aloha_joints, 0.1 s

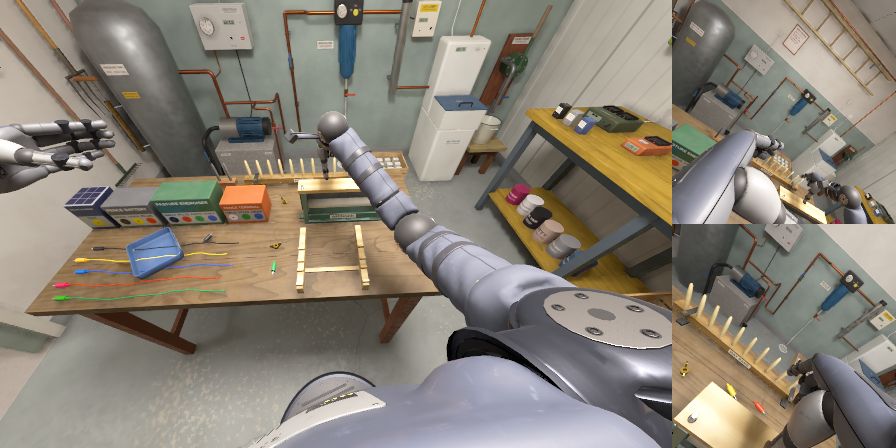R joints 52 14 -25 75 8 -82 31, 718 -221 226, 11 -2 -99, 97 -23 11, 72, tips 15 -12 123, 15 105 124, 6 43 75, -10 40 67, -22 39 59. L joints 37 48 -3 111 91 -60 67, 534 202 487, 7 -98 -20, -100 -7 3, 96, tips 15 12 123, 21 -106 124, 4 -106 125, -13 -107 122, -28 -104 102. Torso joints 799. Base. Camera 114 -32 666, 60 -23 -77, -36 -93 0
[0.637, 0.842, -0.046, 1.944, 1.588, -1.051, 1.162, 1.00, 0.015, 0.012, 0.123, 0.021, -0.106, 0.124, 0.004, -0.106, 0.125, -0.013, -0.107, 0.122, -0.028, -0.104, 0.102, 0.903, 0.248, -0.428, 1.308, 0.148, -1.424, 0.533, 0.75, 0.015, -0.012, 0.123, 0.015, 0.105, 0.124, 0.006, 0.043, 0.075, -0.010, 0.040, 0.067, -0.022, 0.039, 0.059, 0.799, 0.000, 0.000, 0.000]

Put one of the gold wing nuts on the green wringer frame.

[0.628, 0.848, -0.035, 1.951, 1.596, -1.052, 1.162, 1.00, 0.015, 0.012, 0.123, 0.021, -0.106, 0.124, 0.004, -0.106, 0.125, -0.013, -0.107, 0.122, -0.028, -0.104, 0.102, 0.903, 0.248, -0.429, 1.314, 0.152, -1.431, 0.526, 0.75, 0.015, -0.013, 0.124, 0.015, 0.105, 0.124, 0.006, 0.043, 0.075, -0.010, 0.040, 0.067, -0.022, 0.039, 0.060, 0.799, 0.043, 0.002, 0.093]
